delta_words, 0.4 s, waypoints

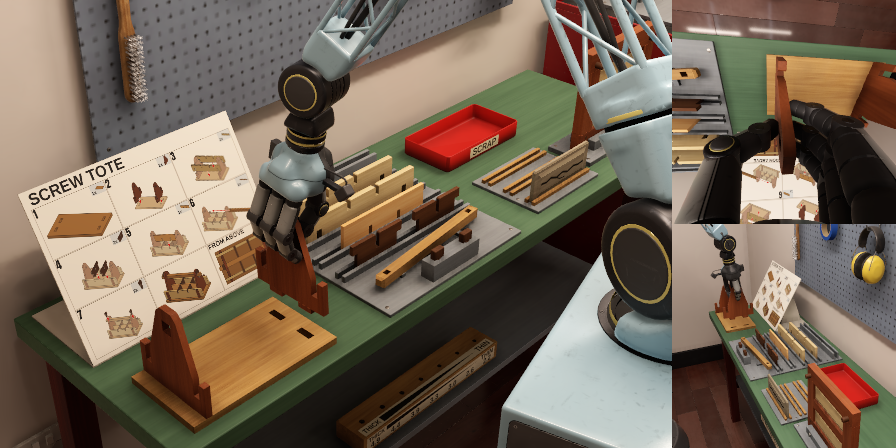R -77 878 1337, -16 99 3, -69 -9 -71, 6, tips 0 -17 175, 30 12 178, 0 12 178, -30 13 178. Camera 1043, 0 54 84, 100 0 0

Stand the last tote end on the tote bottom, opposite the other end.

R right 1 down 6 tipaway 0 close 6t500523489i500487495m500486494r500486494
